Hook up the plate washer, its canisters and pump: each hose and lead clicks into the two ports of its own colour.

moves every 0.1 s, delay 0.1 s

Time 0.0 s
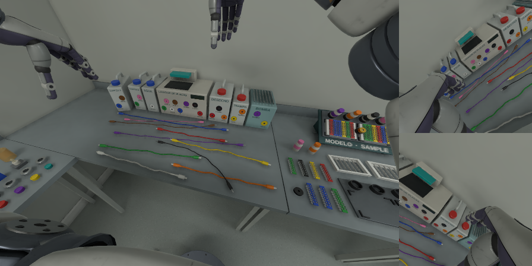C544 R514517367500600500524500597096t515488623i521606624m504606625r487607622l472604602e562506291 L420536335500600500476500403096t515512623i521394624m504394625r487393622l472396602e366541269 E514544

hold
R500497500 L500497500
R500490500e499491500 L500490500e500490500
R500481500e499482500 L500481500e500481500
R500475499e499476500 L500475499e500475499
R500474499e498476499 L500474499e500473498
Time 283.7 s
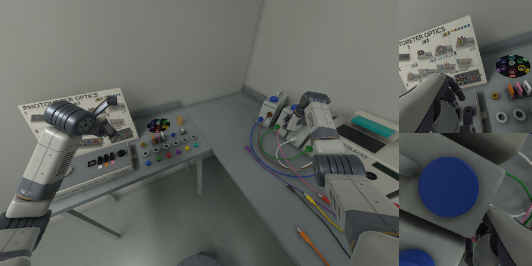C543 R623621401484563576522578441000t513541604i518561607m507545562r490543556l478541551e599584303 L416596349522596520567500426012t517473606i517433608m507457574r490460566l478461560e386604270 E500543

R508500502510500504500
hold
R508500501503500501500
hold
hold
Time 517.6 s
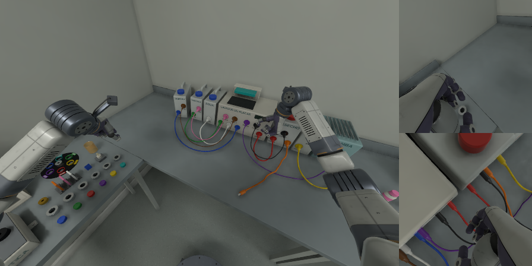C543 R575610376432568528568573488013t517527606i517567608m507543574r490540566l478539560e608591292 L416596349521596519567500426012t517472607i517433608m507456574r490460566l479461560e372586265 E500543

R492498481501481493500e514489493
R492499481502481493500e511494492
R491501480502481493500e513490492
R492502481502481494500e514489491
R493502481503481494500
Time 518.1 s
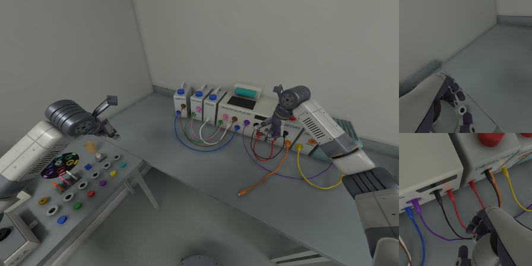C543 R570609366435576507576563514013t517527606i517567608m507543574r490540566l478539560e616585288 L416596349521596519567500426012t517472607i517433608m507456574r490460566l479461560e372586265 E500543

R493503481504481494500
R492504480504481494500
R492504480504481494500
R492504480504481495500
R492504480505481495500
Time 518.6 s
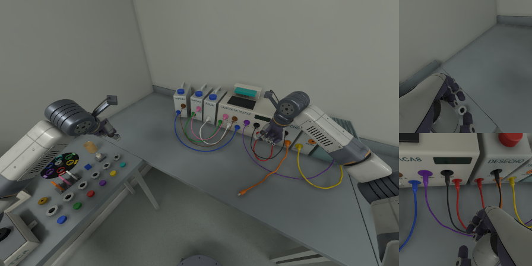C543 R567610355444583492573553543013t517527606i517567608m507543574r490540566l478539560e621583283 L416596349522596519567500426012t517472607i517433608m507456574r490460566l479461560e372586265 E500543

R492504479505481495500
R492504479506481496500
R492504480506481496500
R492504480506481497500
R492504479506481497500
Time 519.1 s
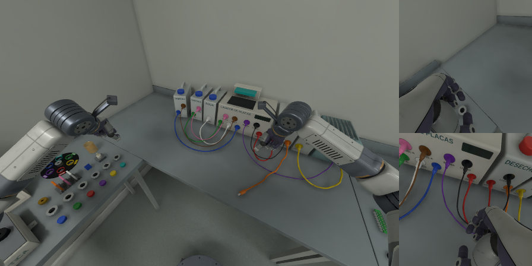C543 R563613345456588484558542570013t517527606i517567608m507543574r490540566l478539560e626582277 L416596349522596519567500426012t517472607i517433608m507456574r490460566l479461560e372586265 E500543

R492504479507481498500
R492504479507481498500
R492504479507480498500
R493504479507480499500
R493504479507481500500
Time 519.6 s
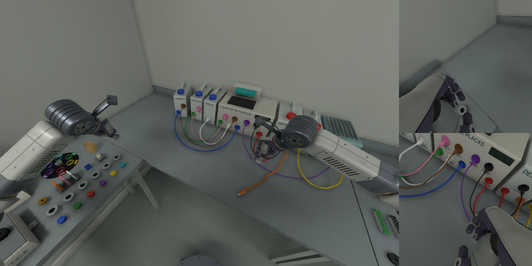C543 R560615334466592481532530590013t517527606i517567608m507543574r490540566l478539560e631581268 L416596349522596519567500426012t517472607i517433608m507456574r490460566l479461560e372586265 E500543

R493504478507481500500
R492505478507481500500
R493507479507481501500
R493509481507481501500
R494511482507481502500
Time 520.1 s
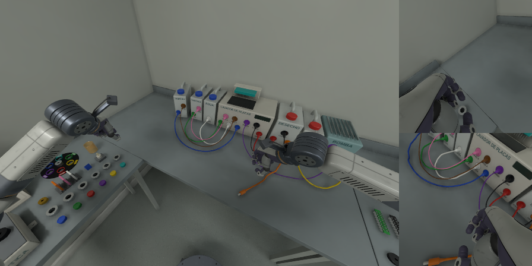C543 R556618323473595483501518598013t517527606i517567608m507543574r490540566l478539560e636576258 L416596349522596519567500426012t517472607i517433608m507456574r490460566l479461560e372586265 E500543

R494513483507481503500
R496516486507482503500
R497519490507482503500
R499521494506484503500
R499522497504486503500
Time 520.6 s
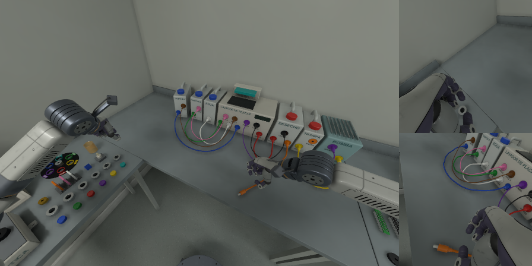C543 R554625316475596486468505595013t517527606i517567608m507543574r490540566l478539560e640571249 L416596349522596519567500426012t517472607i517433608m507456574r490460566l479461560e372586265 E500543

R499520498503490502500
R499516499502494501500
R500510499
R500505500
hold
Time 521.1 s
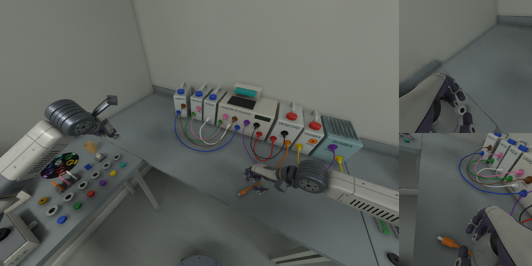C543 R553634315474596487454500589013t517527606i517567608m507543574r490540566l478539560e640572247 L416596349521596519567500426012t517472607i517433608m507456574r490460566l479461560e372586265 E500543

hold
hold
hold
Re499507496
Re498512494
Re497515493
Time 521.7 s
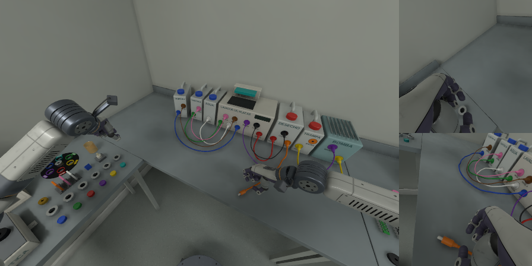C543 R553634315474596487454500589013t517527606i517567608m507543574r490540566l478539560e640573247 L416596349522596519567500426012t517472607i517433608m507456574r490460566l479461560e372586265 E500543

Re497516493
Re496518492
Re495519492
Re495518492
hold
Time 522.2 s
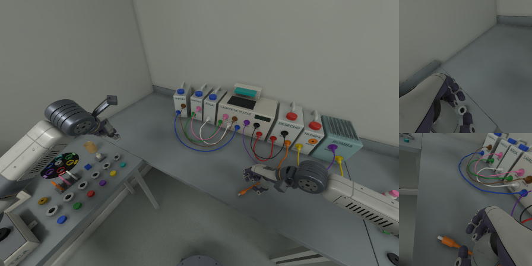C543 R553634315474596487454500589013t517527606i517567608m507543574r490540566l478539560e638581243 L416596349522596519567500426012t517472607i517433608m507456574r490460566l479461560e372586265 E500543

hold
hold
R498504499
R495509497500499500500t501508497i501493497m500500498r500500499l501500499
R491515495t500504500i500496500m499500500r500501500l501500500
R489519495t501509497i502491497m500500499r500500499l501500499
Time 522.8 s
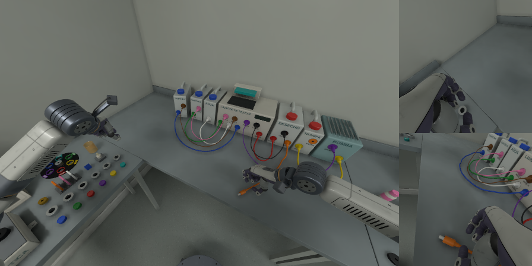C543 R553636314474596487453500588011t517528606i518565607m507543574r490540566l478539559e636585242 L416596349521596519567500426012t517472607i517433608m507456574r490460566l479461560e372586265 E500543

R491520496t500499502i500501502m500500501r500500501l500500501
R494518497t500505498i501493497m500500499r500500499l500500499
R497514498t500496502i499503502m500500501r500500501l500500501
R499508500i499503501
R500505500t500496502i499505503
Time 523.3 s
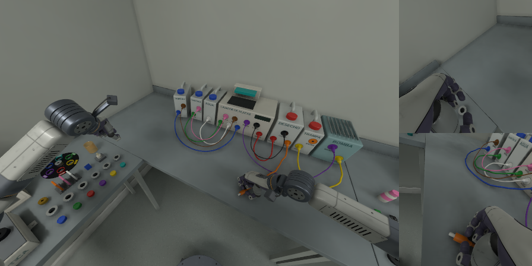C543 R549644312474596487453500588002t518534604i519559605m506543573r490540565l479539559e633592241 L416596349521596519567500426012t517472607i517433608m507456574r490460566l479461560e372586265 E500543

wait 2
R500500500i500499500
hold
Rt500505500i501494500
hold
Ri501494500
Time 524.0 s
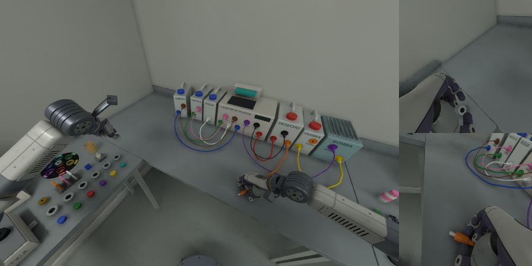C543 R549645312474596486453500588007t518531606i518562608m506543574r490540566l479539560e633593241 L416596349521596519567500426012t517472607i517433608m507456574r490460566l479461560e372586265 E500543

Rt500503498i501494497r500500499l500500499
Rt502516490i503483488m500500497r500500497l500500498
Rt504527481i506475479l500500497
Rt504529478i506474477m500500497r500500497
R500501500t504530477i506472476m500500497r500500497l501501497
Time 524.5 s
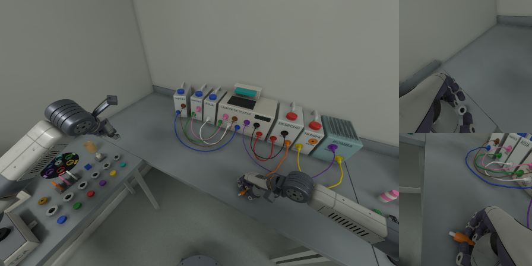C543 R549645312474596486453500588001t518535606i519558608m506543572r490540564l479539558e633593241 L416596349521596519567500426012t517472607i517433608m507456574r490460566l479461560e372586265 E500543

Rt505529478m500500497r500500497
R500502500t504528478m500500497r500500497l501501498
Rm500500497r500500497l500500498
hold
R500498500m500500497r500501497l500500498
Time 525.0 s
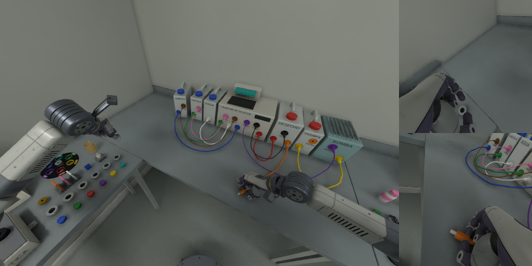C543 R549646313474596487453500588000t518537605i518559608m506543568r490540560l479540554e633593241 L416596349521596519567500426012t517472607i517433608m507456574r490460566l479461560e372586265 E500543

R501492500499502500500
R502485501499505500500m500500497l500501498
R504479502499509499500
R505476502498512498500m500501498r499501499
R508474502497516498500
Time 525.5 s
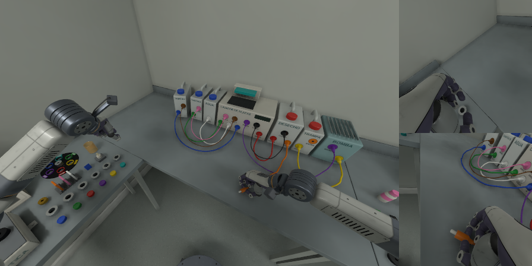C543 R550641313474596487459501591000t518537605i518559608m506543564r491541557l479541552e634591241 L416596349521596519567500426012t517472607i517433608m507456574r490460566l479461560e372586265 E500543

R510476503496519499500
R514478505496521499500m500501500r500502499l500501499
R517482506495520499500
R520485507495520499500
R523489508496520499500
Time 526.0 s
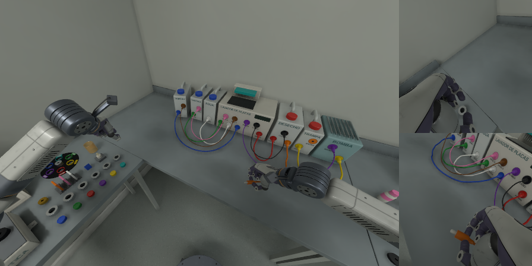C543 R555629315472595489490508599000t518537605i518559608m506545563r490543556l478542551e635588241 L416596349521596519567500426012t517472607i517433608m507456574r490460566l479461560e372586265 E500543

R524492509496520499500
R525494508496520500500
R526496509496520500500
R526497509496520500500
R525498509495520501500
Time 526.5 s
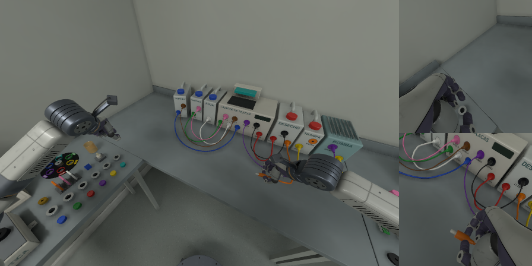C543 R567625319469595493525515596000t518537605i518559608m506545563r490543556l478542551e637584241 L416596349522596519567500426012t517472607i517433608m507456574r490460566l479461560e372586265 E500543

R525498509496520501500
R526498509496521502500
R526498509496521502500
R526498509496520502500
R526498509497520502500
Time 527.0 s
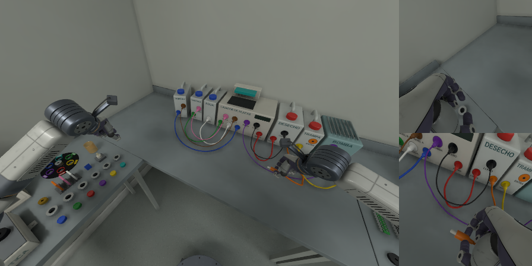C543 R580624324464593498556523580000t518537605i518559608m506545563r490543556l478542551e637583241 L416596349521596519567500426012t517472607i517433608m507456574r490460566l479461560e372586265 E500543

R526498508497520502500
R526498508497520502500
R526498509497520503500
R526499509497520503500
R526498508497520503500
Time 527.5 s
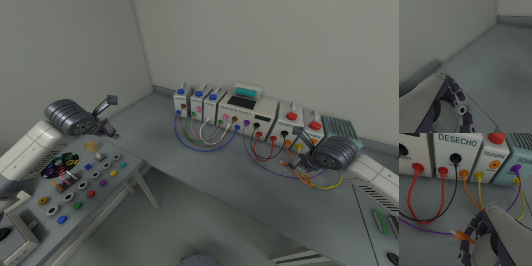C543 R593623329461592506578530554000t518537605i518559608m506545563r490543556l478542551e637584242 L416596349521596519567500426012t517472607i517433608m507456574r490460566l479461560e372586265 E500543

R525498508498520503500
R525498508498520503500
R525498508498520503500
R526498509498520504500
R526499509499521504500
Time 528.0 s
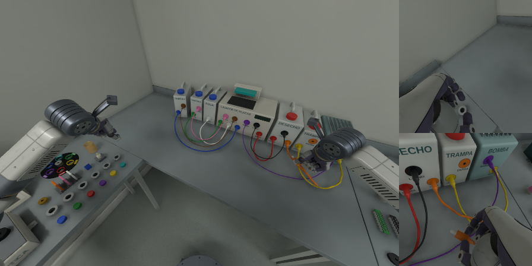C543 R606622333459590516590537523000t518537605i518559608m506545563r490543556l478542551e636586245 L416596349521596519567500426012t517472607i517433608m507456574r490460566l479461560e372586265 E500543

R526498508499521504500
R525498508500520503500
R525498508500520503500
R524500509500520504500
R523501510500520504500
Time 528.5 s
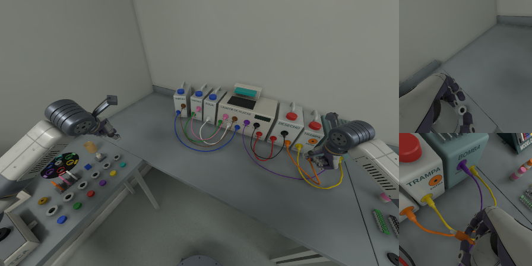C543 R619621338461587530590543490000t518537605i518559608m506545563r490543556l478542551e634589248 L416596349521596519567500426012t517472607i517433608m507456574r490460566l479461560e372586265 E500543

R521502511501519503500
R517504510501517503500
R512504509501513502500
R508503507501509502500
R504503504500506501500
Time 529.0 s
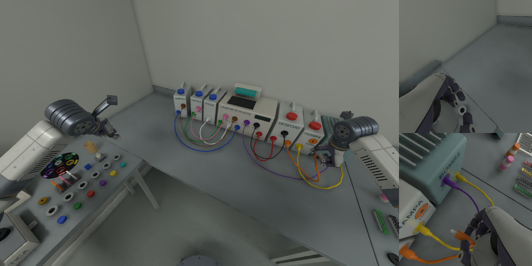C543 R629622343467584542579549464000t518537605i518559608m506545563r490543556l478542551e631592253 L416596349521596519567500426012t517472607i517433608m507456574r490460566l479461560e372586265 E500543

hold
hold
R500500500
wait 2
R503500505t504527479i508470475
R505499510501499500500
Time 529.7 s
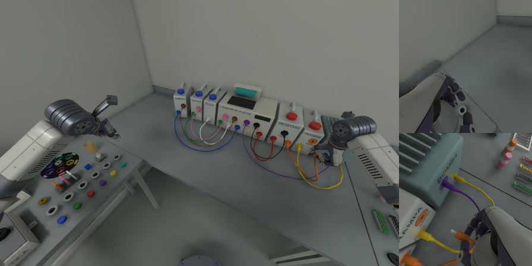C543 R630622345468584544577550460000t518537605i518559608m506545563r490543556l478542551e630593255 L416596349521596519567500426012t517472607i517433608m507456574r490460566l479461560e372586265 E500543

R508499518
R511499523500499500500
R512499525500499500500
R511499522
R508499517
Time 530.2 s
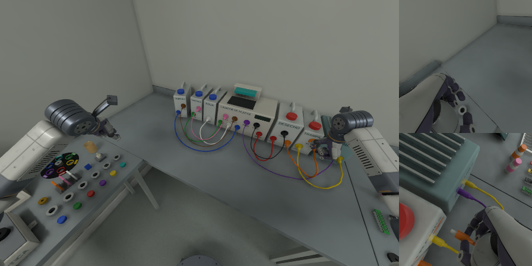C543 R634622353467584543577550461000t518537605i518559608m506545563r490543556l478542551e628593263 L416596349521596519567500426012t517472607i517433608m507456574r490460566l479461560e372586265 E500543

R506499512500501500500
R504500508
R503500505
hold
hold
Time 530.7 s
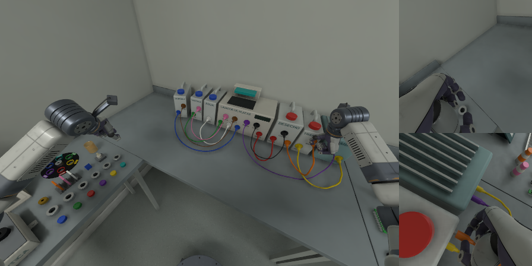C543 R637622359467584543577550461000t518537605i518559608m506545563r490543556l478542551e626592269 L416596350522596519567500426012t517472607i517433608m507456574r490460566l479461560e372586266 E500543

hold
hold
R501500503500500501500
R502501505503501507500
R503501506506502513500
R503501506508502517500
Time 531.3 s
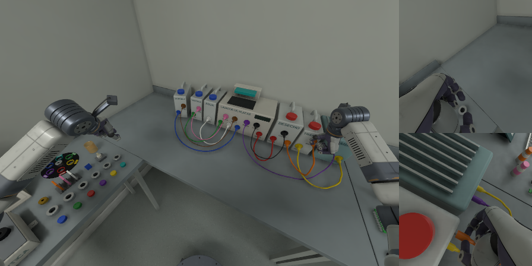C543 R637622359465582545575553461000t517537605i518560608m506545563r490543556l478542551e626592269 L416596350522596519567500426012t517472607i517433608m507456574r490460566l479461560e372586265 E500543

R502500505506503516500
R502500506500503506500
R501500506494503493500
R500500507491502485500
R500501507490501483500
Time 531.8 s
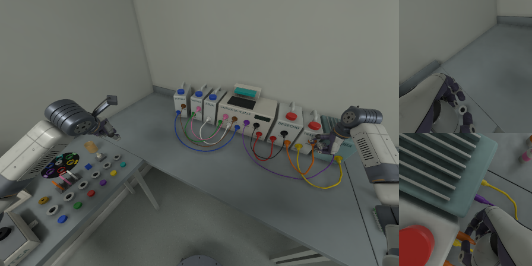C543 R637621361457575549565564459000t517537605i518560608m506545563r490543556l478542551e625593270 L416596350521596520567500426012t517472607i517433608m507456574r490460566l479461560e372586266 E500543

R501501507491500483500
R501501507491500483500
R501501507491500483500t506526481i508469474
R501501507492500485500
R502501507498500495500
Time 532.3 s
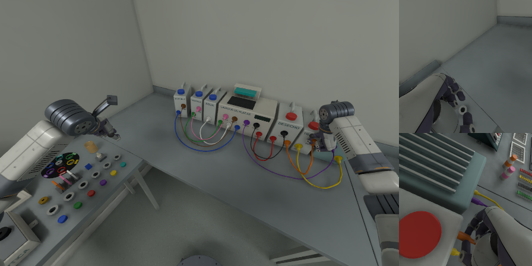C543 R637622361482591536579536450000t516538605i518560608m506545563r490543556l478542551e623591277 L416596350521596520567500426012t517472607i517433608m507456574r490460566l479461560e372586266 E500543

R503501506504499508500t506526478i508469475
R504501506509499515500
R504501505510499517500
R503501505510500518500
R503501506509500518500
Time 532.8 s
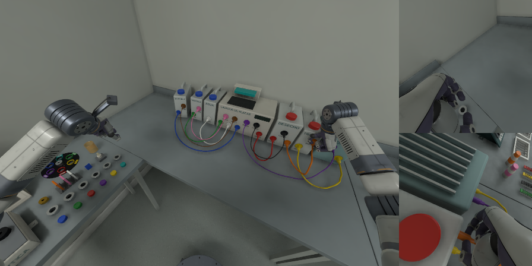C543 R637622361473587541575546452000t516538605i518561608m506545563r490543556l478542551e623592275 L416595350522596520567500426012t517472607i517433608m507456574r490460566l479461560e372586266 E500543

R504501506509499518500
R504500506508499515500
R503500506503500504500
R502500506497500492500
R501501507493499485500
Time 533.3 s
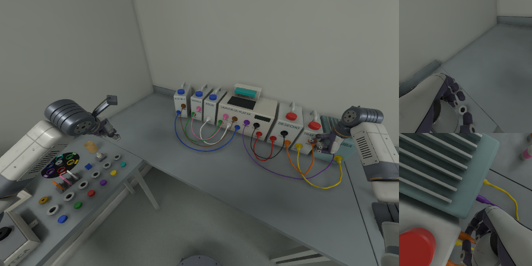C543 R637621362454573551561568459000t515539605i518561608m506545563r490543556l478542551e624594271 L416595350522596520567500426012t517472607i517433608m507456574r490460566l479461560e372586266 E500543

R502501507491499483500
R502501507491500482500
R502501507491500482500
R502501507491500483500
R502501507492500485500
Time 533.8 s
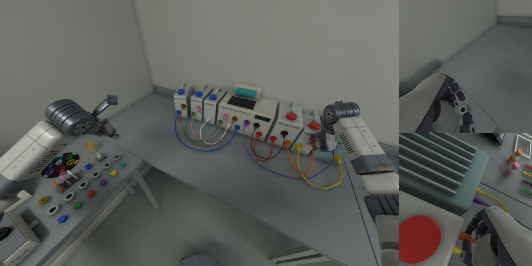C543 R638622361476589539577542451000t515539604i518561608m506545563r490543556l478542551e623591276 L416596350522596520567500426012t517472607i517433608m507456574r490460566l479461560e372586266 E500543

R502501507498500495500
R503501507504499508500
R504501506508499515500
R505501506510499517500
R504501506510499518500
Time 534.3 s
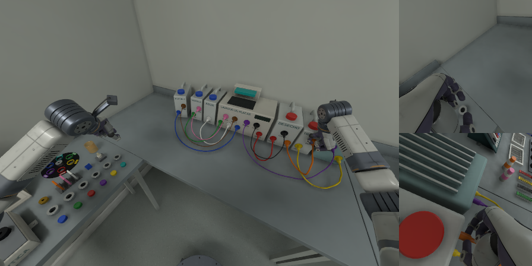C543 R638622362478590538577540450000t515539604i518561608m506545563r490543556l478542551e622591277 L416596350522596520567500426012t517472607i517433608m507456574r490460566l479461560e372586266 E500543

R504500506509500516500
R503500505502500504500
R502500505497500493500
R501500506496499491500
hold
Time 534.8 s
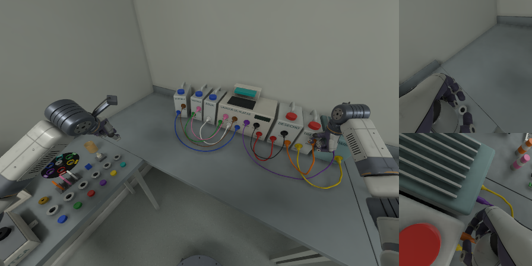C543 R637622362466583545571554454000t515539604i518561608m506545563r490543556l478542551e623592274 L416596350522596519567500426012t517472607i517433608m507456574r490460566l479461560e372586266 E500543

hold
R503501505503500506500
R504500506506500511500
R504500506502500504500
R503500506497500494500
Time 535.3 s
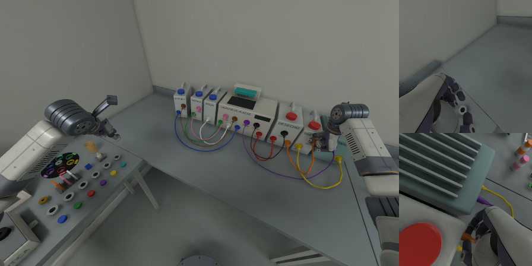C543 R638622362463581546569557455000t515539604i518561608m506545563r490543556l478542551e623593274 L416596350522596520567500426012t517472607i517433608m507456574r490460566l479461560e372586266 E500543

R502500506499499497500
R503500506504499506500
R503500506502500503500t507525480
R502500505497500493500
R499499501496500491500
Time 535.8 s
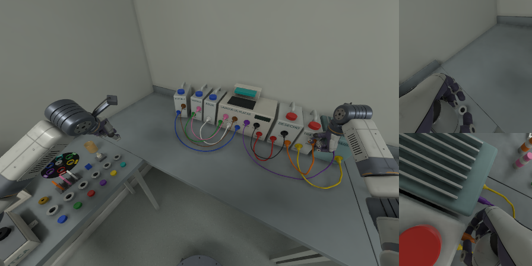C543 R638622363463580546568558455000t515539604i518562608m506545563r490543556l478542551e623593274 L416596350522596520567500426012t517472607i517433608m507456574r490460566l479461560e372586266 E500543

R497499497498499495500
R498499496
hold
R499499497
hold
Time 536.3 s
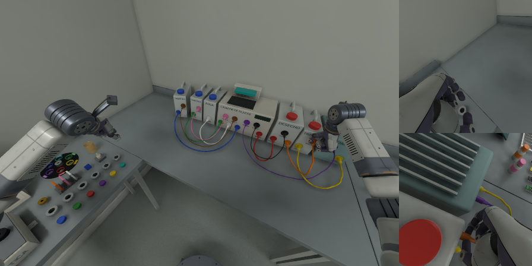C543 R637622361469585543573550454000t516539605i518562608m506545563r490543556l478542551e623593273 L416596349521596519567500426012t517472607i517433608m507456574r490460566l479461560e372586265 E500543

hold
R500499500
hold
hold
hold
R500500500
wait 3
Rt503519487i505475485
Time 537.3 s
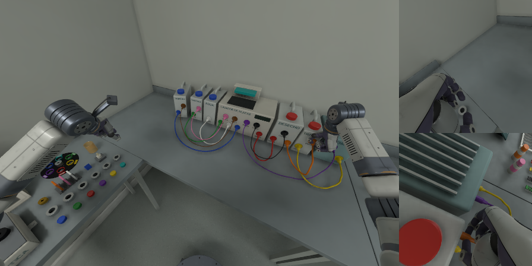C543 R637622361469585543573550454000t516539605i518562608m506545563r490543556l478542551e623593273 L416596349521596519567500426012t517472607i517433608m507456574r490460566l479461560e372586265 E500543

R500499499t501506497i502492497
R500499498t500499500i500501500
Rt500497499i499504499
R500500499t500494499i499506499m500500501
Rt500490501i498507500m500499505r500499502l500499501
Rt501491501i499504500m500498507r500498506l501498505
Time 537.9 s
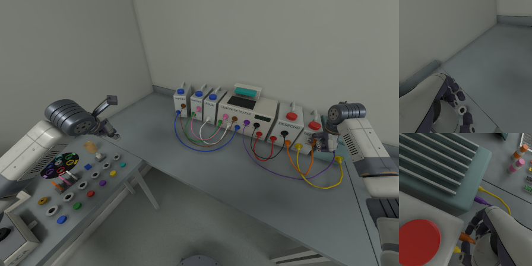C543 R637621361469585543573550454005t516535605i518565607m506545563r490543556l478542551e623593273 L416596349521596519567500426012t517472607i517433608m507456574r490460566l479461560e372586265 E500543

Rt501495501i500499500m500498508r500498504l500498504
Ri500498500m500500506r500498507l501498506
hold
Rm500501502r500499505l501499504
Rr500500502
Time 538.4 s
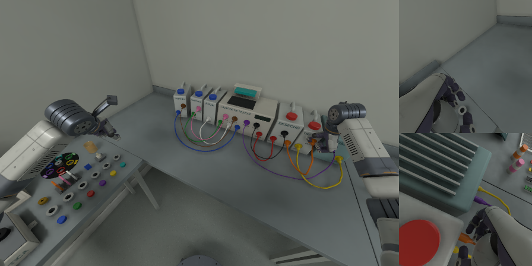C543 R637621361469585543573550454014t517527606i517567608m506544573r490540564l479539557e623593273 L416596349521596519567500426012t517472607i517433608m507456574r490460566l479461560e372586265 E500543

R500499499m500500501
R500495496
R500490492499499500500
R500484486499496498500
R498481482499492497500e515488483
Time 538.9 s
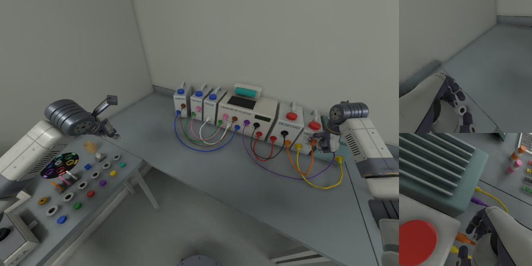C543 R637620359469585543573550454014t517527606i517567608m506544574r490540566l479539559e624592272 L416596349521596519567500426012t517472607i517433608m507456574r490460566l479461560e372586265 E500543

R495479479499488496500e522479476
R491479479499485495500e524472474
R487481481499482494500e522469476
R483484484499481493500e516474480
R479486488499481493500
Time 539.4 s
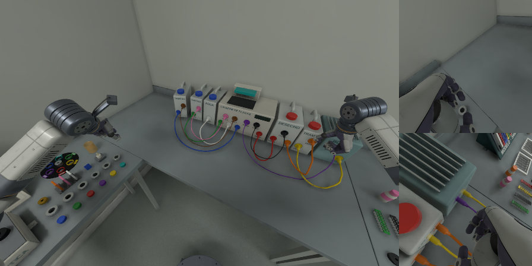C543 R634610349468588535585543470014t517527606i517567608m506544574r490540566l479539559e633582261 L416595349521596519567500426012t517472607i517433608m507456574r490460566l479461560e372586265 E500543

R477488492500481493500
R475489496500481493500
R474490499501481493500
R472491502501481494500
R471493503502481494500
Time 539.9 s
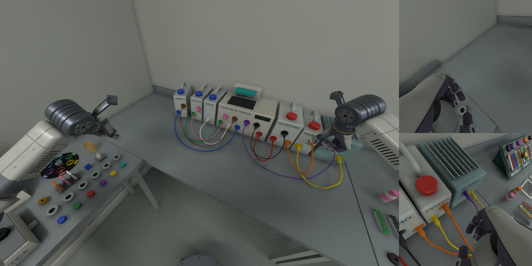C543 R622604345470592524595530500014t517527606i517567608m506544574r490540566l479539559e636577258 L416596349521596519567500426012t517472607i517433608m507456574r490460566l479461560e372586265 E500543

R471493504503481493500
R472494505503481493500
R471494505503481494500
R471494505504481494500
R471494504504481494500
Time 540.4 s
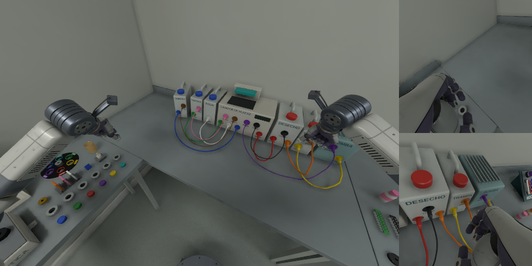C543 R608601347474595519593519533014t517527606i517567608m506544574r490540566l479539559e635578260 L416596349521596519567500426012t517472607i517433608m507456574r490460566l479461560e372586265 E500543

R472494504505481495500
R471494504505480495500
R472494504505481495500
R475495504505483496500
R479495504505486497500
